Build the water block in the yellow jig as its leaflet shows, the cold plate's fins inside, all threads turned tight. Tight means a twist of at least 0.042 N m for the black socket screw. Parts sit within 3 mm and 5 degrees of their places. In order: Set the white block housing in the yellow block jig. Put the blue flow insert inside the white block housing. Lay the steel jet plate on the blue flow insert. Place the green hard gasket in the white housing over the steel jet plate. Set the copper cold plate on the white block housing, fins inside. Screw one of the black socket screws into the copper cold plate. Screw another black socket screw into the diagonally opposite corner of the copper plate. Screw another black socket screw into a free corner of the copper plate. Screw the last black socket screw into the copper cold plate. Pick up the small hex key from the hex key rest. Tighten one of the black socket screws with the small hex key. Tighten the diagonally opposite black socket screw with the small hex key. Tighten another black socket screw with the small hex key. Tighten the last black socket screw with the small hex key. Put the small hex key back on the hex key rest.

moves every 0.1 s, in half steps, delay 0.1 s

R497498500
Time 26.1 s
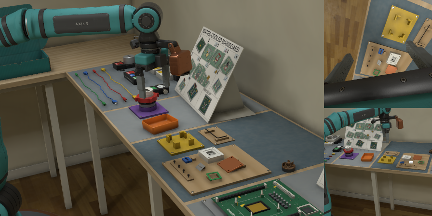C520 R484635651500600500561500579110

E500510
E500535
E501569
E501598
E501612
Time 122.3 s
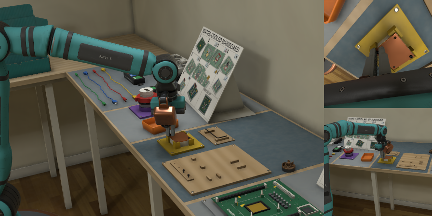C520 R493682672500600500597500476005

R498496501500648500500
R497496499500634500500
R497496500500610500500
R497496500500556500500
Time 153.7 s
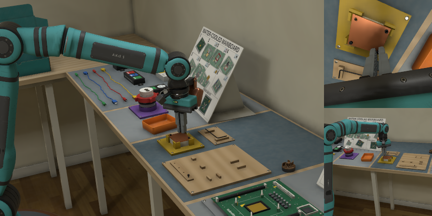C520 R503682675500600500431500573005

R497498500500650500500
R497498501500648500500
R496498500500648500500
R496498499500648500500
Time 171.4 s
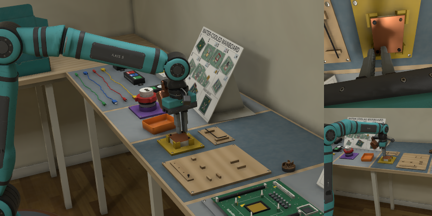C520 R503682676501600500419501442013

R498498499500376500500
R497498500500402500500
R497496499500438500500
hold
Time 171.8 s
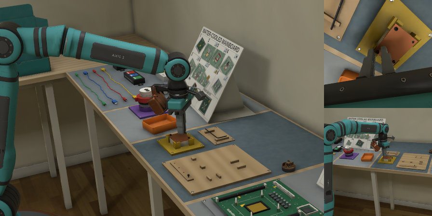C520 R503682676500600500471500404013

hold
hold
hold
R498498500500524500487
R498498500500552500500
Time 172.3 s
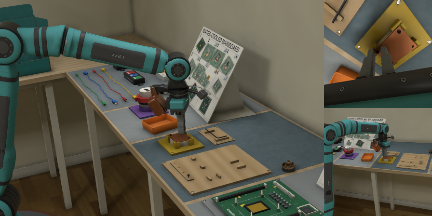C520 R503682675500600500479500402013

R496498501500590500500
R496498501500618500500
R496498502500638500500
R497498499500646500500
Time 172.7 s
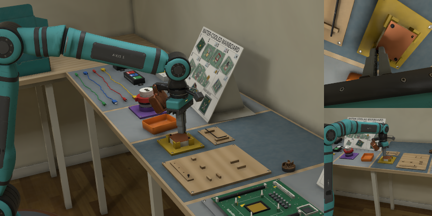C520 R503682676500600500445500417005

R497498500500648500500
R497498501501650498500
R498498499501650498500
R496498499500650498500
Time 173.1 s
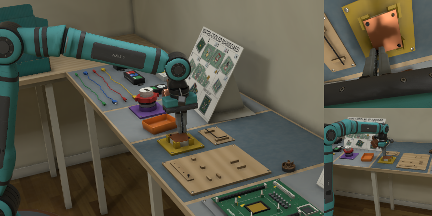C520 R503682676500600500402500480005

R496498500500650500500
R496498499500650500500
R497498499500650500500
R497498500500648500500
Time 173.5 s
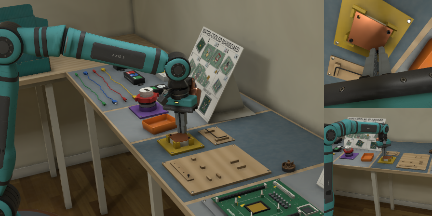C520 R503682676500600500418500558005

R497498500500648500500
R496498500500648500500
R496498500500650500500
R496498499500650500500
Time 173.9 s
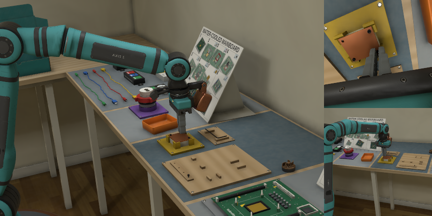C520 R503682676500600500484500599005

R496498500500650500500
R496498501500650500500
R496498500500650500500
R496498501500650500500
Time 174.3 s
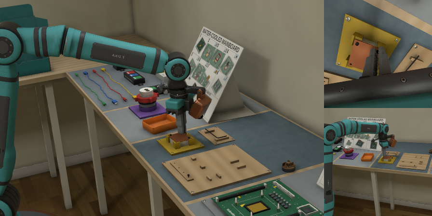C520 R503682676500600500568500573005

R497498500500648500500
R497498501502648501500
R496498501502648501500
R496498500502650500500
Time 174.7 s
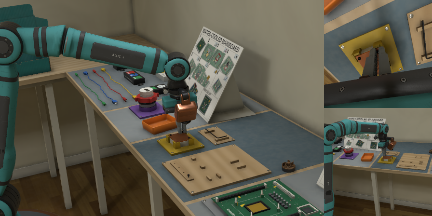C520 R503682676500600500600500502005

R496498500500650500500
R498496501500650500500
R498496501501636502500
R497496500501616502500
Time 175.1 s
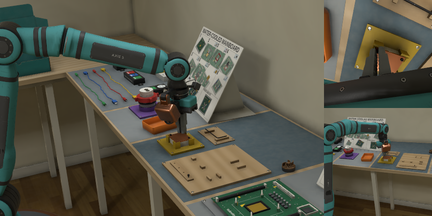C520 R503682676501600500577499436005

R497496500502568501500
R497496501500510500510
R497496501500448500508
R497496501500400500500
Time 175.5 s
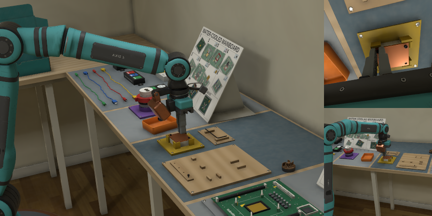C520 R503682676500600500540500408015

R498498499500370500500
R498498499500356500500
R497498500500352500500
R497496499500350500500
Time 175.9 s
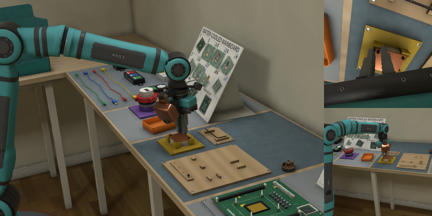C520 R503682676500600500584500446013

R496496500500350500500
R498496498500350500500
R496496500500350500500
R498498500500350498500
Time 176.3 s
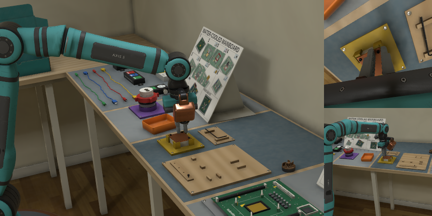C520 R503682676500600500597500523013

R497498501501350498500
R497498500501352498500
R497496500500352500500
R497496499500352500500
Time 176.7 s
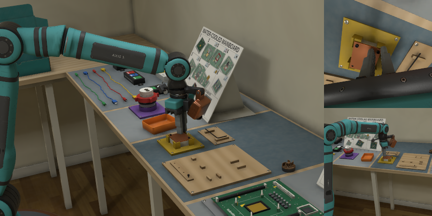C520 R503682676500600500550500586013

R497496499500350500500
R498498498500350500500
R498498500500350500500
R498498499500350500500
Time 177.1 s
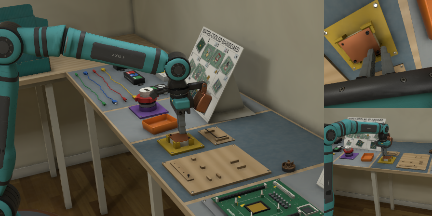C520 R503682676500600500473500596013

R497496501500350500500
R497496500500350500500
R497496500500352500500
R497496499500352500500
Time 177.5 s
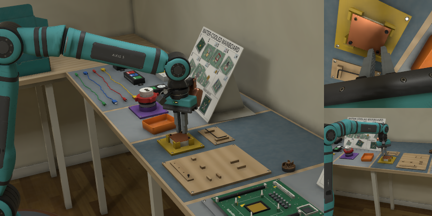C520 R503682676500600500412500547013

R498498499500352500500
R498498498500350500500
R498498500500350500500
R498496499500350500500
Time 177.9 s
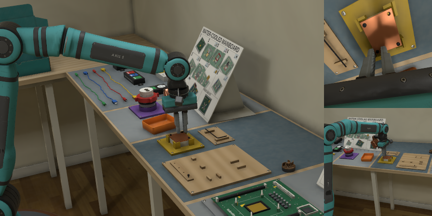C520 R503682676500600500405500469013

R497496501500356500500
R497496500500374500500
R497498500500402500500
R497498499500438500500
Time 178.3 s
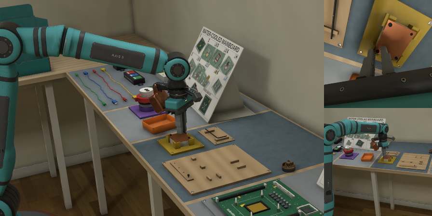C520 R503682676500600500454500411013

hold
R498496501
hold
hold
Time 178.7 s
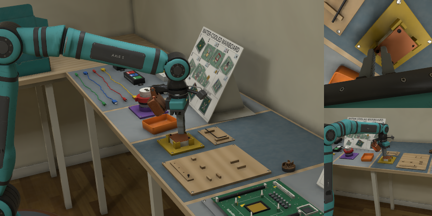C520 R503682676500600500480500402013

R500498500500526500487
R500498500500554500500
R500498500500592500500
R498498501500620500500
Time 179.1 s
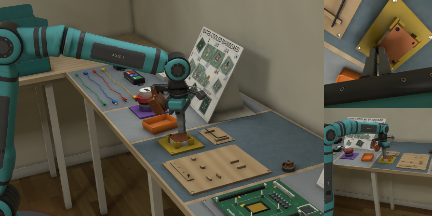C520 R503682676500600500465500406005

R497498499500638500500
R499498498500646500500
R499498499500648500500
R498498499500648500500
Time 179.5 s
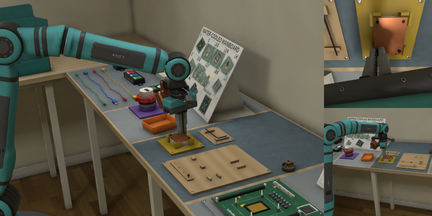C520 R503682676500600500408500461005

R498498499500650500500
R496498499500650500500
R496498500500650500500
R496498499500650500500
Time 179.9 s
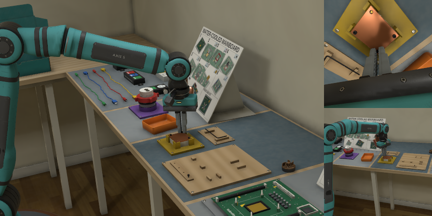C520 R503682676500600500405500531005

R497498499499650498500
R497498500499650498500
R497498500500648500500
R497498501500648500500
